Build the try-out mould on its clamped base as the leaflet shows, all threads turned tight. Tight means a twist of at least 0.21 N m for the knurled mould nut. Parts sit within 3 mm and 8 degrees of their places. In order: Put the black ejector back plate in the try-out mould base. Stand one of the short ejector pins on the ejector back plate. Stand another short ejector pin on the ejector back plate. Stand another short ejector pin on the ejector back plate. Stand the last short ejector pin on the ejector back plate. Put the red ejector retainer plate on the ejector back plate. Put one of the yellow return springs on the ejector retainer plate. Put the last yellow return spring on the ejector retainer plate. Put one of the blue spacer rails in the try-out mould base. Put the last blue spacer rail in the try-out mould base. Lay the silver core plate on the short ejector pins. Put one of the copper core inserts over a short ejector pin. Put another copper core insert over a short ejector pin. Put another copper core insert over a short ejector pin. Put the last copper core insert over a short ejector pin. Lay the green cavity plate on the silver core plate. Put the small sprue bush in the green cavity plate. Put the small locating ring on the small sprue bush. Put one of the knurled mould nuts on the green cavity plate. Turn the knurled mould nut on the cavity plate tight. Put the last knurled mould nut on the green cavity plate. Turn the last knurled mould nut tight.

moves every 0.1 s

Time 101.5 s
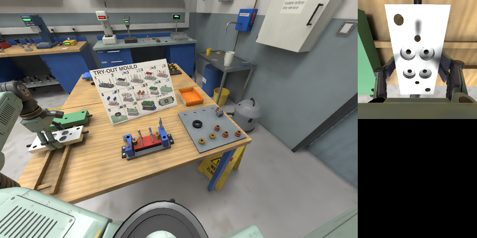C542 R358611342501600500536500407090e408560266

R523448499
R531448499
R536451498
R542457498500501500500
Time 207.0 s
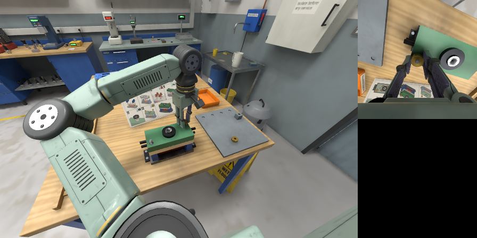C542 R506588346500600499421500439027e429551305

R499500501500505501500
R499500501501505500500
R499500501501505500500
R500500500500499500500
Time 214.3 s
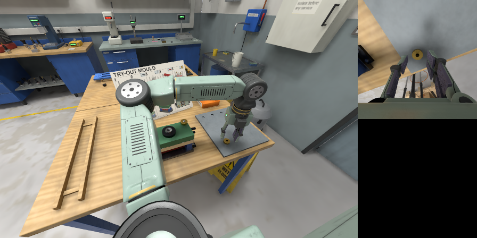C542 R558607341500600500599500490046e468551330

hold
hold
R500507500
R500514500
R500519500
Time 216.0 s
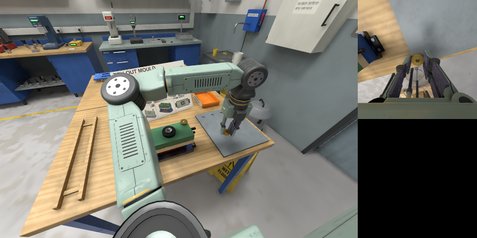C542 R550593339501600501600499505028e462545326

R467458492500479501500
R462464491499477501500e471488479
R456470489499473500500e465498479
R451476489499470500500e461498473
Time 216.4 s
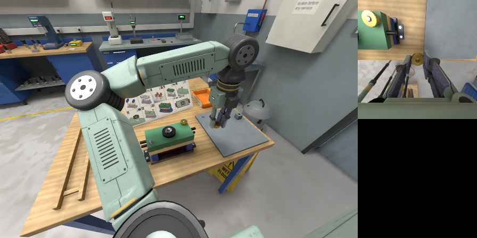C542 R534579335501600501592499539028e450540317

R449484488499468501500e460493465
R446488487499467501500e459492458
R447493487499467500500e460495455
R446496487499467500500e462498451
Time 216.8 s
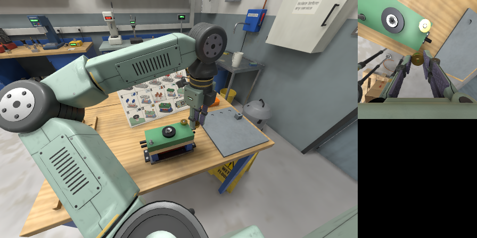C542 R513574330501600501565499576028e433537300

R446498487499466501500e465499449
R446500487499466501500e469501447
R447501488499467500500e472503447
R449503488500469500500e477505448
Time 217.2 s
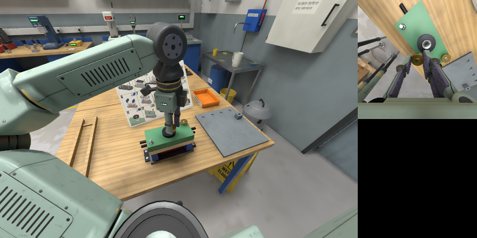C542 R491574324501600500524499597028e419538279

R453505489500471501500e482505452
R458509490499474501500e488500452
R468513493499480500500e493499461
R478515495500486500500e495502473
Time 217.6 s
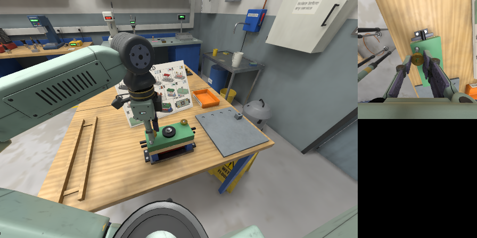C542 R476579321501600500491500600028e414539260

R489510498
R496504499500498501500
hold
hold
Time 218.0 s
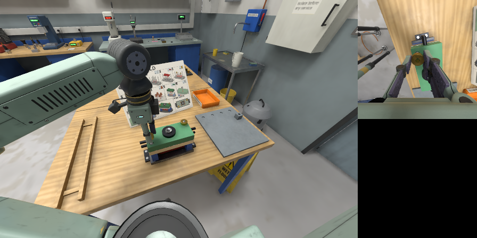C542 R474580320500600500487500599028e413540257

R500503500
R500505500500500499500
R501507500
R501507500
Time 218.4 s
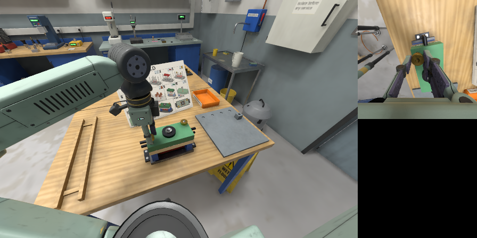C542 R474583320501600500487500599028e412541256

R500507500
R500507500
R500507500
R500507500
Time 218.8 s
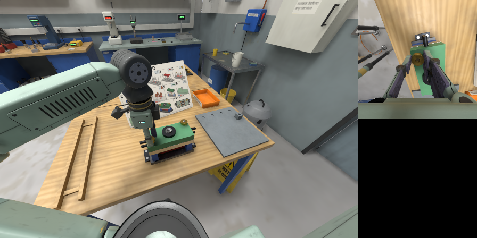C542 R474586320500600500487500599028e412542256

hold
hold
R500502500500524500500
R500502500501548500500
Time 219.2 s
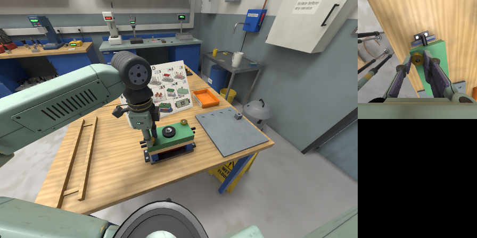C542 R474586320500600500509500600028e411544258

R500502501501559500500e494520513
R500502501500560500500e498507505
R500502501500562501500e499502502
R500502501501562501500e500501501
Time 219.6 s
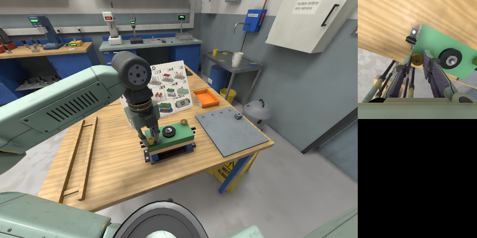C542 R474586320500600500581500559028e410549261

R500502501501561500500e500500500
R501502501500561500500e500500500
R501502501500561500500e500502502
R501502501500562500500e500502502
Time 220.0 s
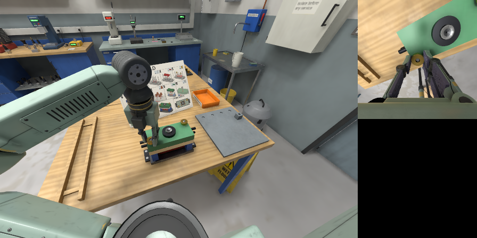C542 R474586320500600500597500477028e410549261

R501501501501563500500e500500500
R501501501501561500500e500498499
R501501501501562500500e500498499
R502501500500563500500e500502503
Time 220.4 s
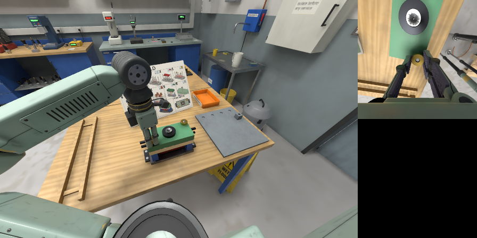C542 R474586321501600500546500411028e410549261

R502501500501562501500e499503503
R502501500501563500500e500501501
R502501500500561500500e500498498
R501501500500562500500e501497498
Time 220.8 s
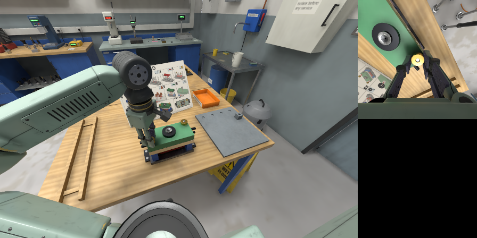C542 R474586321500600500462500407028e410549261

R501501499500562500500e499503501
R501501499500562500500e499504502
R501501499500561500500e500501501
R501501499500561500500e500498498
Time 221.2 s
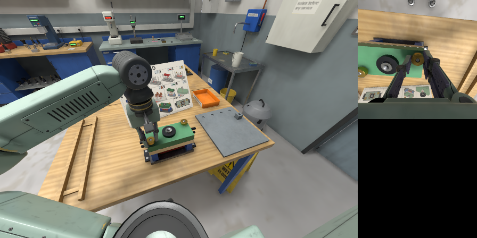C542 R474586320500600500405500470028e410550261

R501501499500561500500e499501500
R500501499500558500500e498507503
R500501499500545500500
R500502500500530500510e497512508
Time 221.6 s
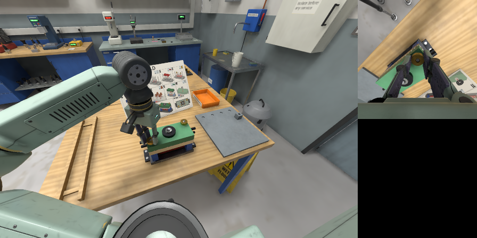C542 R474586320501600500409501540028e409552263

R500502500500516500508
hold
hold
hold
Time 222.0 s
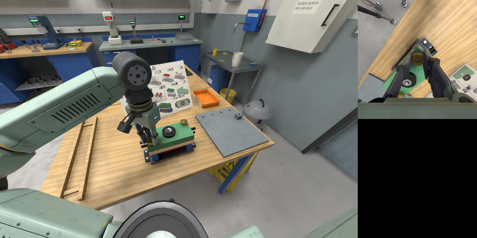C542 R474587320501600500412501548028e409554264

hold
hold
hold
R500499500501496500500
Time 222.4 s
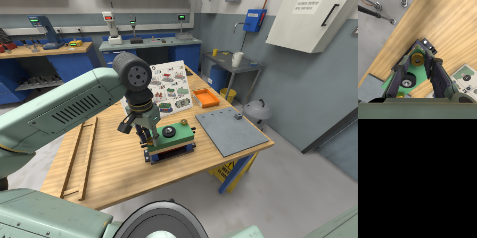C542 R474587320501600500412501548036e409554264

R500499500500477500500
R500500500500455500500
R500500500500443500500e510464477
R500500500500442500500
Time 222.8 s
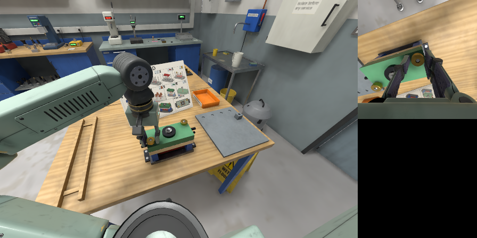C542 R474587320500600500401500487036e411545258

R500500500500441499500e507482489
R500500500500442499500e501498498
R500500501500441499500e499504502
R500500500500442500500e499504503
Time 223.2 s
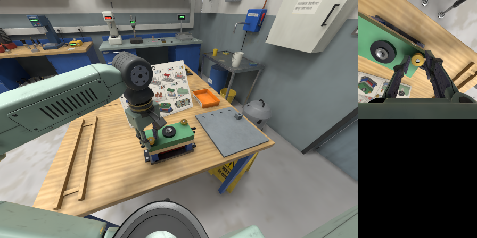C542 R474587321500600500443500418036e413540255

R500500500500442500500e499503502
R500500500500441499500e501497499
R500500501500441499500e500499499
R500500500500441500500e500500500
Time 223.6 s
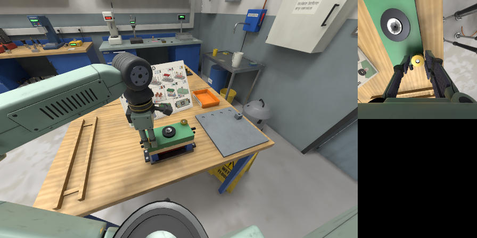C542 R474587321501600500523500403036e413540255

R499500500500442500500e499502501
R499500500500442500500e500499499
R500500500500441499500e499502501
R500500500500441499500e500500500
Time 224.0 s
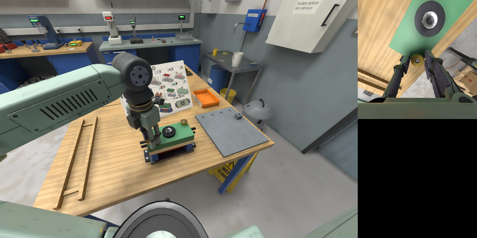C542 R474587321500600500587500451036e412541255

R500500500500441499500e501498499
R500500500499441500500e501497499
R500500499499441500500e499502502
R500500499500441500500e499503501
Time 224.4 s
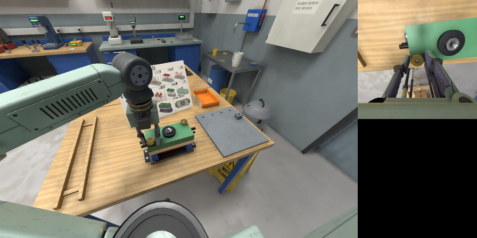C542 R474587320500600500594500533036e413540255

R500500500500441500500e500499498
R500500500500442500500e500499499
R500500500500441499500e500500499
R500500499500441499500e499501500
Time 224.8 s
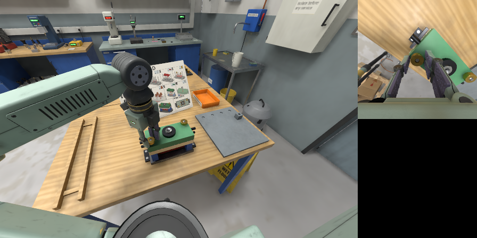C542 R474587320501600501540499592036e413540255

R500500500499441500500e500499500
R500500500499443500500e503493497
R500500500500457500500
R500500499500472500500
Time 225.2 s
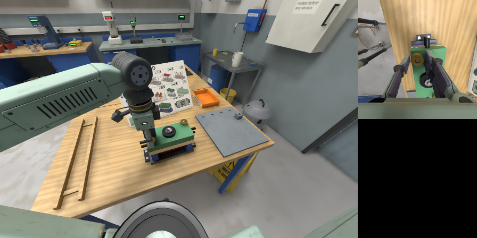C542 R474587320500600500471500596036e414538253

R500500500500486500500
R500500500
hold
hold
hold
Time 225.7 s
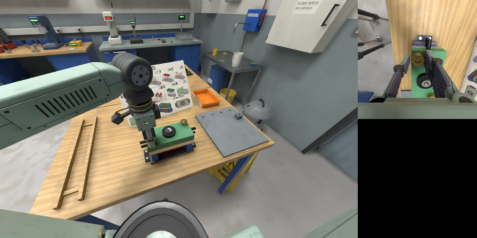C542 R474587320500600500464500593036e415535252

R500500500500500500487
hold
hold
hold
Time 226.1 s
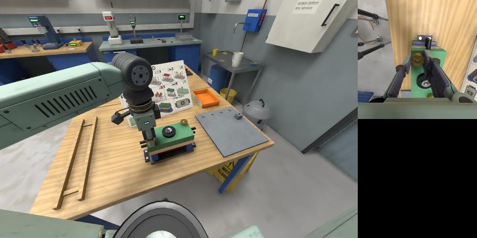C542 R474587320500600500464500593028e415535252

R500500500
hold
R500500500500504500494
R500500500500523500500e491517510
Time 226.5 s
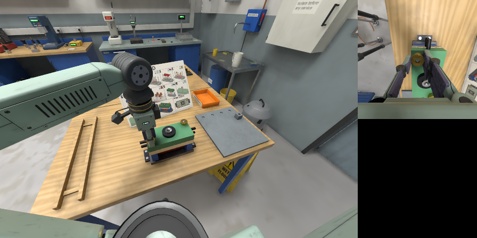C542 R474587320500600500468500595028e415535252

R500500500500544500500
R500500500500556500500
R500500500500559500500
R500500501500559500500e493523515
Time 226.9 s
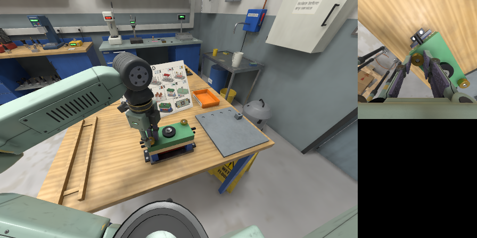C542 R474587320500600500544500590028e410548260

R500500501500559500500e497508504
R500500501501559500500e501497497
R500500501501558500500e501496496
R500500501500558500500e500501501
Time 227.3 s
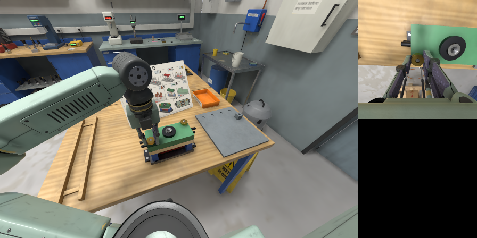C542 R474587320500600500596500527028e410549261

R501500501500559500500e499503503
R501500501500558500500e500500501
R501500501501558500500e501496497
R501500501501558500500e501497497
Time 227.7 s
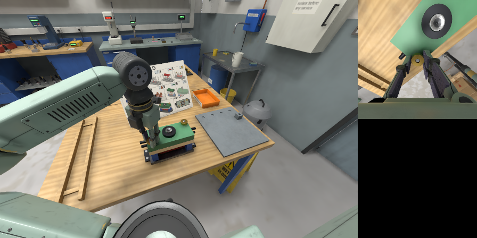C542 R474587320500600500585500447028e410549261

R501500501501560500500e500501501
R501500501500559500500e499503503
R501500500500558500500e500500501
R501500500501559500500e500500500
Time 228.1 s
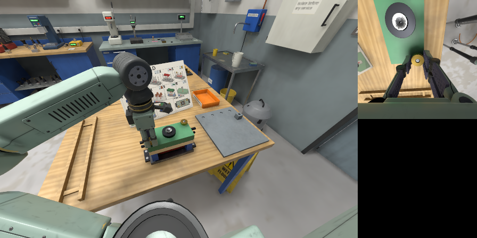C542 R474587321500600500517500402028e410550261

R501500500501559500500e501497498
R501500500501559500500e500499500
R501500500500558500500e500501501
R501500500500559500500e500501501
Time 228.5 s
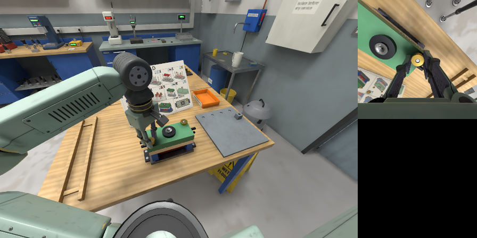C542 R474587321500600500439500421028e410550261

R501500499500558500500e500500500
R501500499501560500500e499502501
R501500499501559500500e500500499
R501500499500559500500e500500500
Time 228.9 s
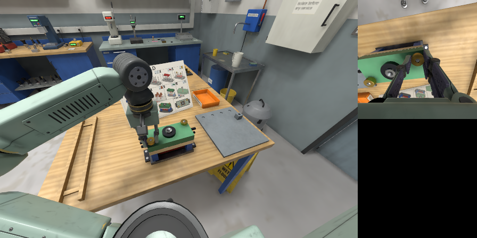C542 R474587320500600501400500493028e409550261

R500500499500556500500e498510507
R500500500500544500500
R500500500500528500510e499508506
R500500500500514500508
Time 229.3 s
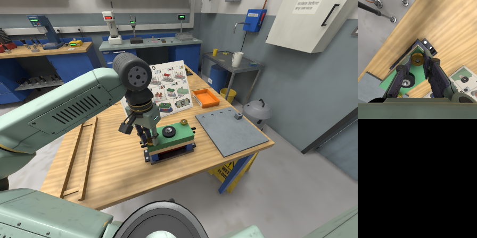C542 R474587320501600500411500546030e409554264

hold
hold
R500500500500496500500
R501500500500476500500e503483489
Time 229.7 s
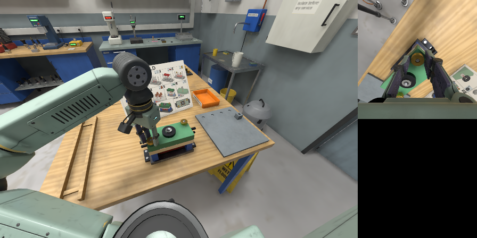C542 R474587320501600500410501544036e409554264

R501500500500455500500
R500500499500444500500e511464476
R500500500500443500500e509473482
R500500500500441500500e506484490
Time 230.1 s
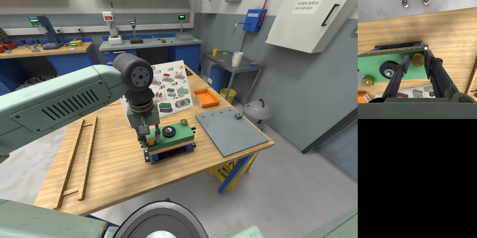C542 R474587320500600500405500468036e412542256

R500500501500441499500e501497498
R500500501500441499500e499501500
R499499501500442499500e499502501
R500500500500440500500e500500500
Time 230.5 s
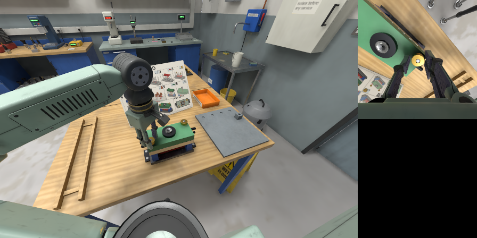C542 R474587321501600500461500408036e412541255

R500500500500442500500e499503501
R500500500500441500500e500500500
R499500500500441499500e501498498
R499500500500442499500e500498499
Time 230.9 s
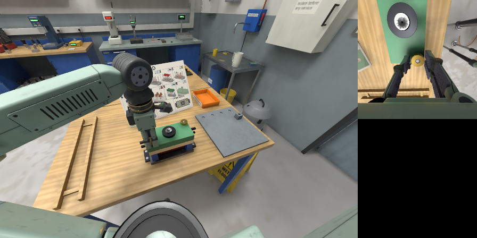C542 R474587321500600500542500409036e413540255

R500500500500441500500e499503502
R500500500499441500500e499502502
R500500500500441499500e501498499
R499500500500441499500e500499499
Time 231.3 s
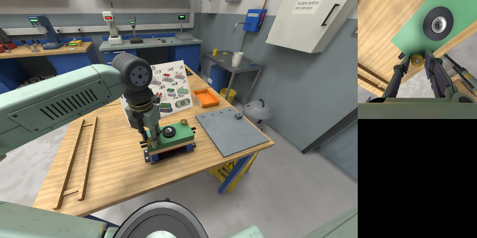C542 R474587321501600501596500471036e413541255

R500500499500442500500e500501500
R500500500499441500500e500500501
R500500500500441500500e500499500
R500500500500442500500e499502501
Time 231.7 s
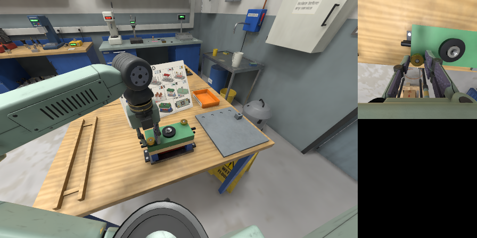C542 R474587321500600500586500551036e413540255

R500500499500441500500e499501499
R500500500500441499500e501498498
R500500500500440499500e501497498
R500500499499440499500e501498499
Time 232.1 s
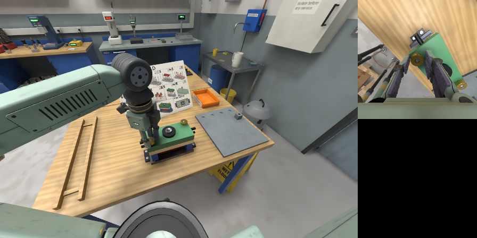C542 R474587320500600501519499598036e413540255

R500500499499444500500e502494496
R500500500500456500500
R500500500500471500500
R500500500500487500500
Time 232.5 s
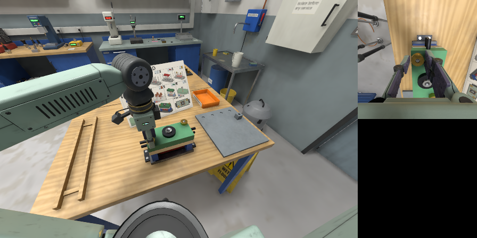C542 R474587320500600500465500594036e415536252

R500500500500495500500
hold
hold
R500500500500501500487
hold
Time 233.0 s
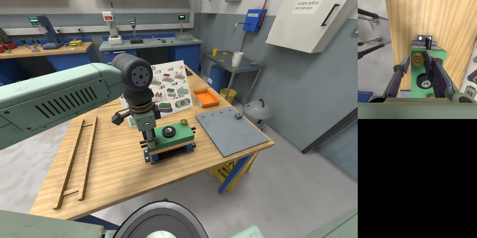C542 R474587320500600500463500593036e415535252

hold
hold
hold
hold
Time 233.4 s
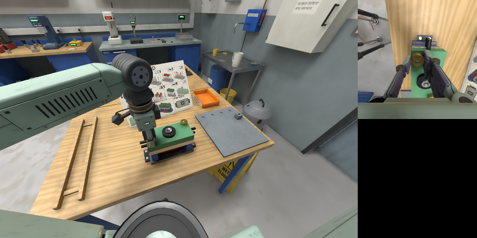C542 R474587320500600500464500593028e415535252

R500500500500504500494
R500500500500523500500e492517510
R500500500500544500500
R500500500500557500500
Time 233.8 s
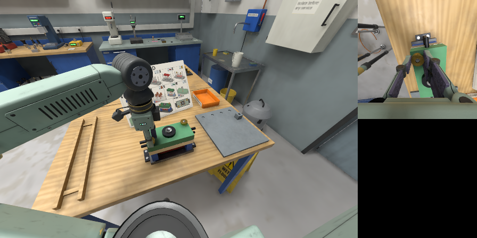C542 R474587320500600500493500600028e412541255

R500500500500559500500
R500500501500559500500e493522515
R500500501500559500500e497507504
R500500501501558500500e500500500
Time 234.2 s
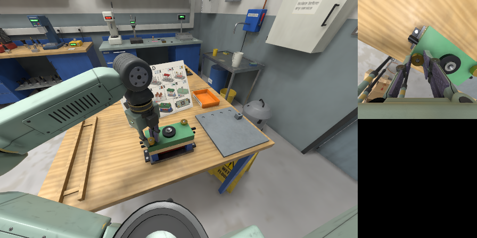C542 R474587320500600500570500571028e409550261

R500500501501558500500e501497497
R500500501500558500500e500499499
R500500501500558500500e500501501
R501500501500560500500e500500501
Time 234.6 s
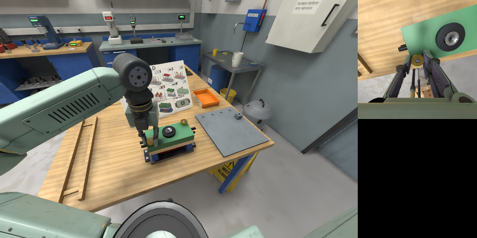C542 R474587320500600500600500496028e409550261

R501500501501558500500e500499500
R501500501501559500500e499502502
R501500501501559500500e500500500
R501500501500558500500e501497499
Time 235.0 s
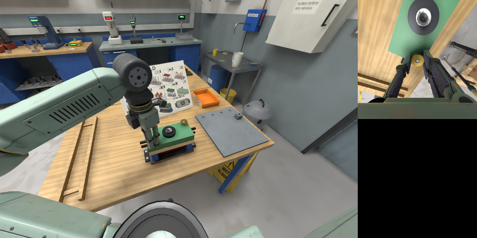C542 R474587320500600500564500423028e409550261

R501500500501559500500e501496498
R501500500501558500500e500499499
R502500500501559500500e500502502
R502500500500560500500e499503503
